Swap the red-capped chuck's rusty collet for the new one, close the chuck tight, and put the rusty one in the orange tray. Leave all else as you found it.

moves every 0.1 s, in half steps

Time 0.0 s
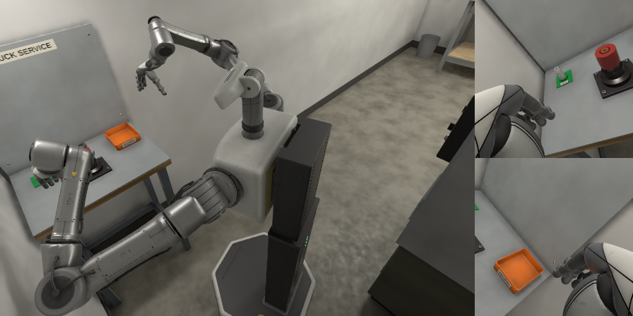C543 R400643506500600500412500547104t509490633i525612635m507613635r489613631e478625552 L347668395500600500588500453104t509510633i525388635m506387635r489387631e392665311

R504498501 L504498501
B503497501
B512490504
B524481507
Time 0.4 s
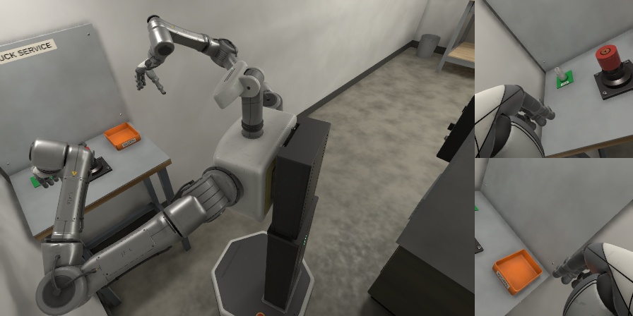C543 R398642507500600501411500546104t509490633i525612635m507613635r489613631e477625554 L346668396500600501589500454104t509510633i525388635m506387635r489387631e391665313

B535473510
B542467512
B547464513
B547464513
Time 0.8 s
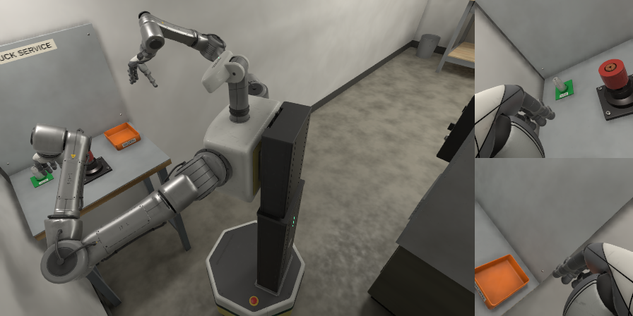C543 R384643526500600500410501543104t509490633i525612635m507613635r489613631e463626572 L336668413500600500590500457104t509510633i525388635m506387635r489387631e385665328

B544466513
B537471511
B528478508
B516487504
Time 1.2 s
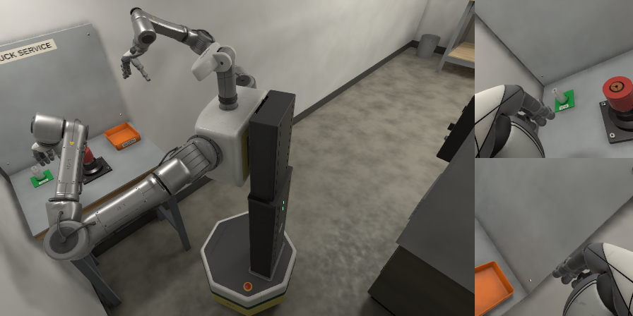C543 R373643539501600500408501540104t509490633i525612635m507613635r489613631e449625588 L329668424500600500592500460104t509510633i525388635m506387635r489387631e380665342

hold
hold
R503496492
L498500500
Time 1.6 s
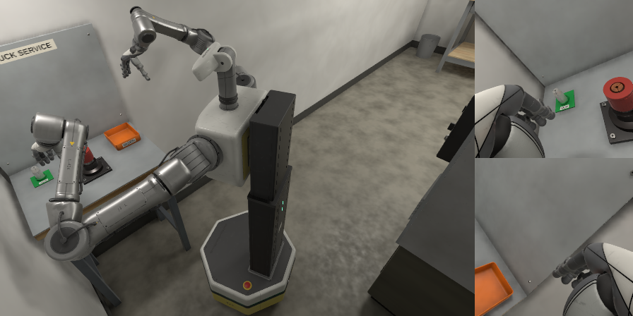C543 R374642537500600500408500540104t509490633i525612635m507613635r489613631e448625590 L329668423500600500592500460104t509510633i525388635m506387635r489387631e380665343

hold
hold
hold
hold
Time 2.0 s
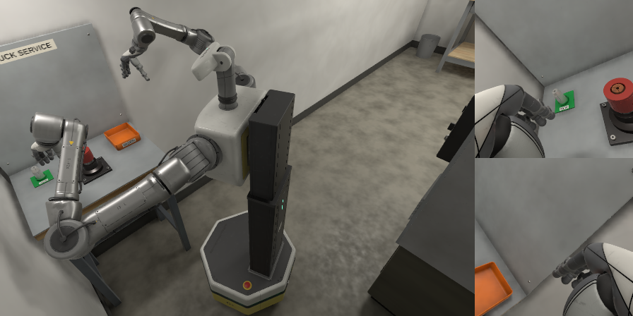C543 R373643539500600500408500540104t509490633i525612635m507613635r489613631e448625590 L329668424500600500592500460104t509510633i525388635m506387635r489387631e379665343

hold
hold
hold
L502496500
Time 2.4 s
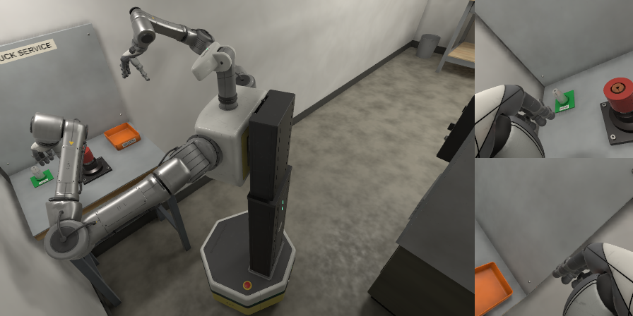C543 R373643538500600500408500540104t509490633i525612635m507613635r489613631e448625590 L329668424500600500592500460104t509510633i525388635m506387635r489387631e379665343

R504496501e497508495 L504494501e493506507
Re495514493 Le490512511
Re495518491 Le488516512
Re495516491 L502498500e488514510
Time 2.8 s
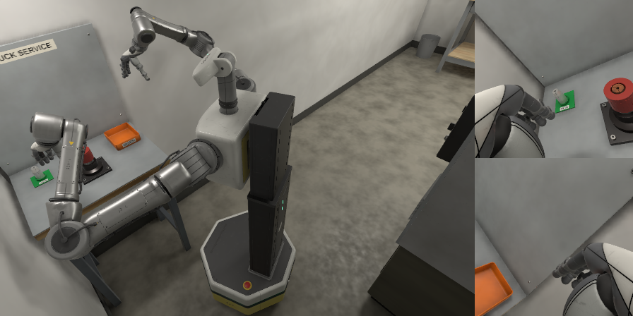C543 R373642538500600500408500540104t509490633i525612635m507613635r489613631e448627589 L329668424500600500592500460104t509510633i525388635m506387635r489387631e378667344

Re495516491 Le490516511
R504498501e495514493 Le490512511
R504500501e497512495 L504498501
hold
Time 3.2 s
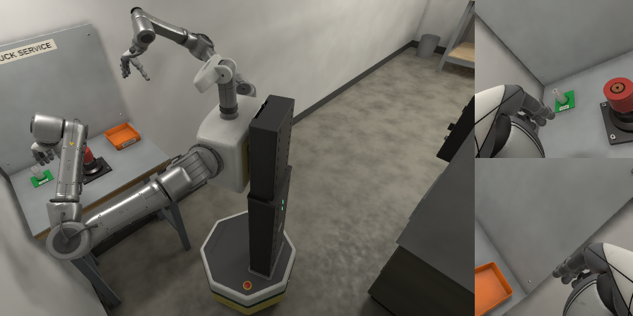C543 R373642538500600500408500540104t509490633i525612635m507613635r489613631e447630587 L329668424500600500592500460104t509510633i525388635m506387635r489387631e377669346

hold
hold
hold
L497498522500516500500t500498501i500502501m500502500r500502500e495482505
L491500547500536500500t501495501i500505501m500506500r500506500e488482514
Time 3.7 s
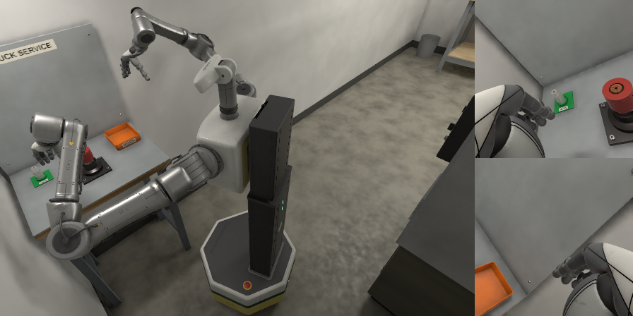C543 R373642538500600500408500540104t509490633i525612635m507613635r489613631e447630587 L328668426500600500590500456104t509510633i525388635m506388635r489387631e377668346

L485502573500554500500t501494500i500509500m500509500r500509500e469504544
L482504592502568500500t501495500i500508499m500505500r500505500
L479504598502572500500t501496500m500505500r500505500
L480504592502568502500t501496500i500499499m500503500r500503500
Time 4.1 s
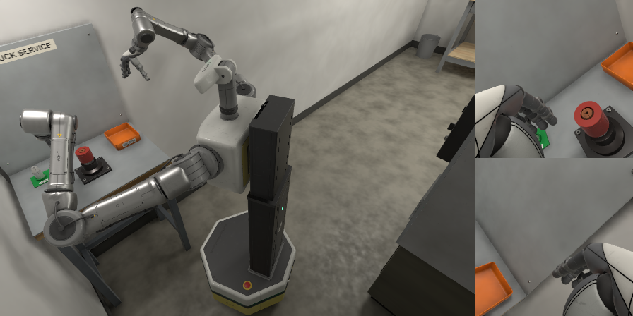C543 R373643538500600500408500540104t509490633i525612635m507613635r489613631e447630587 L324669443501600499561499421090t510503634i525399635m506395635r489395631e369669358

L487502575502556502500i500501500m500502500
L492500553502542500500t500491501i500504501m500502500
L498500528502522500500t500499500i500501500m500501500
Lt500501500i500499500
